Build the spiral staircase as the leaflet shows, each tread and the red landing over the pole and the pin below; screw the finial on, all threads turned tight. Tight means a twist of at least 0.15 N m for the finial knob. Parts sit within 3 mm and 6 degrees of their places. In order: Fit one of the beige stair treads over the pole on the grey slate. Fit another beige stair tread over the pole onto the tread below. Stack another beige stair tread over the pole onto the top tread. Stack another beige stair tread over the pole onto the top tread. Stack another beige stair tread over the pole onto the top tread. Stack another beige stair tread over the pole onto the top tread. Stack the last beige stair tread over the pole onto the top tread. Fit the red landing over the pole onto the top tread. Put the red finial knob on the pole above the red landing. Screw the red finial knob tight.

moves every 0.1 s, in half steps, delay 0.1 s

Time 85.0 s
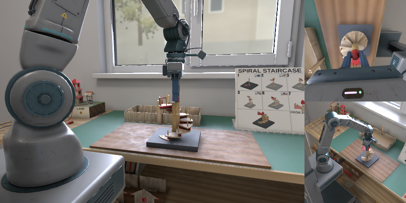C511 R520536417500600500469500405024e468430364

R499500501501616501500
R499500501500616500500
R499498501500618500500
R501498501500618500500
R501498501501616501500
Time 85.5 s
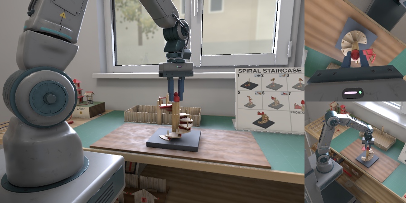C511 R520537417500600500402500478024e466430366

R501498501501616501500
R501498501500616500500
R500498503500618500500
R500498503501618501500
R501498501501616501500
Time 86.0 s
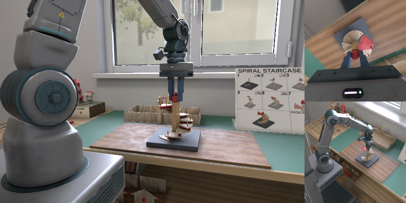C511 R520537417500600500431501572024e464430369

R501498501500616500500
R501498501500618500500
R501498501501618499500
R501498501500616500500
R501498501501616501500
